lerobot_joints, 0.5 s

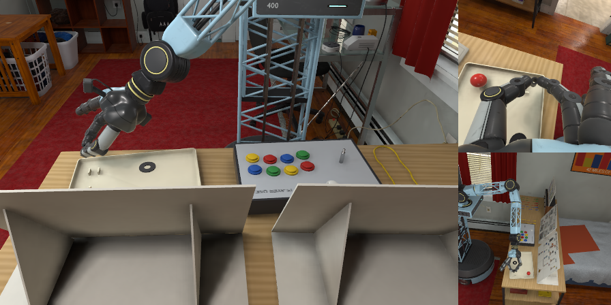R joints -6 69 -47 101 109 -1 43, 678 -509 81, 13 -71 -69, -95 -28 11, 9, tips 0 -18 176, 30 111 168, 0 15 178, -30 113 166. Torso joints 584. Camera 1319 -153 537, -81 -3 -59, -4 100 0
{"j1.pos": -5.7, "j2.pos": 69.0, "j3.pos": -46.9, "j4.pos": 100.9, "j5.pos": 109.3, "j6.pos": -0.6, "j7.pos": 43.1, "grip.pos": 6, "thumb_x.pos": 0.0, "thumb_y.pos": -18.1, "thumb_z.pos": 175.6, "index_x.pos": 30.3, "index_y.pos": 111.2, "index_z.pos": 168.0, "middle_x.pos": 0.0, "middle_y.pos": 14.6, "middle_z.pos": 178.0, "ring_x.pos": -30.3, "ring_y.pos": 113.3, "ring_z.pos": 166.2, "t1.pos": 583.9}

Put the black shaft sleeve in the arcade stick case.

{"j1.pos": -22.1, "j2.pos": 76.3, "j3.pos": -63.9, "j4.pos": 112.3, "j5.pos": 125.8, "j6.pos": 20.3, "j7.pos": 30.6, "grip.pos": 0, "thumb_x.pos": 0.0, "thumb_y.pos": -13.2, "thumb_z.pos": 173.9, "index_x.pos": 30.3, "index_y.pos": 101.9, "index_z.pos": 173.1, "middle_x.pos": 0.0, "middle_y.pos": 5.7, "middle_z.pos": 174.9, "ring_x.pos": -30.3, "ring_y.pos": 98.8, "ring_z.pos": 174.3, "t1.pos": 583.9}
